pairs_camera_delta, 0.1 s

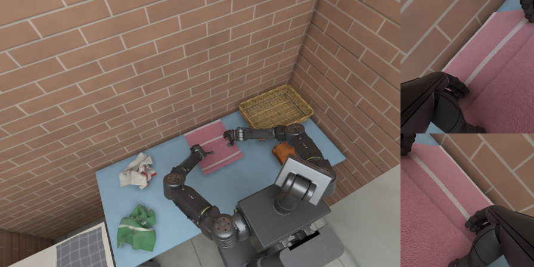R 186 48 1496, 10 56 83, -54 -67 52, 60, tips 12 3 105, 18 76 105, 4 75 105, -10 76 102, -23 77 91. L -8 131 1462, 9 56 82, 29 78 -56, 60, tips 12 -3 104, 17 -76 105, 4 -76 105, -11 -76 102, -23 -77 91. Base. Camera 1328, -7 -52 -85

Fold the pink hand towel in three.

R: position x=+10 y=+20 z=-12 rotation rx=-0.1 ry=+0.0 rz=+0.0 grip=-1 thumb thumb_x=+1 thumb_y=+1 thumb_z=+0 index index_x=+0 index_y=-1 index_z=+0 middle middle_x=-1 middle_y=-1 middle_z=+1 ring ring_x=+0 ring_y=-2 ring_z=+0 little little_x=+0 little_y=-2 little_z=+1 | L: position x=+11 y=+19 z=-12 rotation rx=-0.1 ry=+0.1 rz=+0.0 thumb thumb_x=+0 thumb_y=+0 thumb_z=+1 index index_x=+0 index_y=+0 index_z=+1 middle middle_x=+0 middle_y=+0 middle_z=+0 ring ring_x=+0 ring_y=+0 ring_z=+0 little little_x=+0 little_y=+0 little_z=+0 | base forward=+0 left=+0 turn_left=+0.0
